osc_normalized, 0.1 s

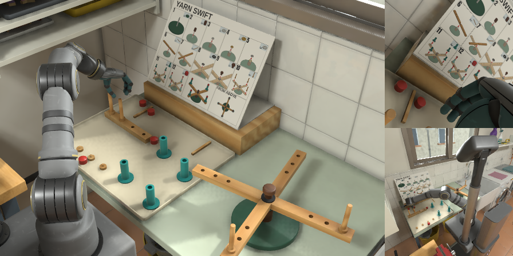R 503 364 133, 13 -5 -99, 93 -35 13, 26, tips 13 20 105, 18 59 106, 3 58 105. Base. Camera -265 -717 991, 57 55 -61, 70 -72 0

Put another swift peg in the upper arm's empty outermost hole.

[-0.005, 0.005, -0.056, 0.000, 0.000, 0.000, 0.35, 0.000, 0.000, 0.000, 0.000, 0.000, 0.000, 0.000, 0.000, 0.000, 0.000, 0.000, 0.000]
